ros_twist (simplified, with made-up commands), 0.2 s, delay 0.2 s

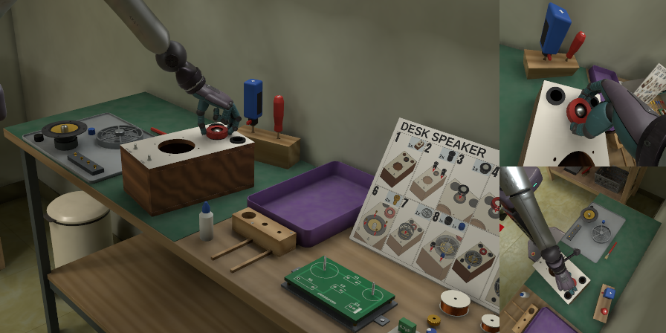R 631 -237 150, 1 1 -100, 85 -53 0, 51, tips 16 12 124, 24 78 125, 7 78 125, -10 41 56, -22 42 51. Base. Camera -424 -1495 821, 62 66 -43, 73 -68 1

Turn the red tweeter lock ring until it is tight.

twist: {linear: {x: 0.000, y: -0.001, z: 0.003}, angular: {x: 0.01, y: 0.02, z: -1.66}}
gripper: {position: 0.037}
thumb: {thumb_x: 0.000, thumb_y: 0.000, thumb_z: 0.000}
index: {index_x: 0.000, index_y: 0.000, index_z: 0.000}
middle: {middle_x: 0.000, middle_y: 0.000, middle_z: 0.000}
ring: {ring_x: 0.000, ring_y: 0.000, ring_z: 0.000}
little: {little_x: 0.000, little_y: 0.000, little_z: 0.000}
cmd_vel: {linear: {x: 0.000, y: 0.000}, angular: {z: 0.00}}
